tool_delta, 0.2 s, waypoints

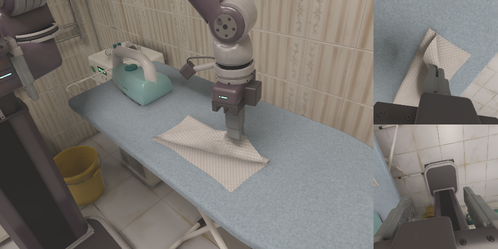R -310 202 371, 0 100 0, -73 0 -68, 94. L 57 369 471, 0 100 0, -50 0 -86, 2. Camera 1336, -7 59 81, 99 11 0

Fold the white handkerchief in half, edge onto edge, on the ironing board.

R500500500500500500500 L502517509500500516503
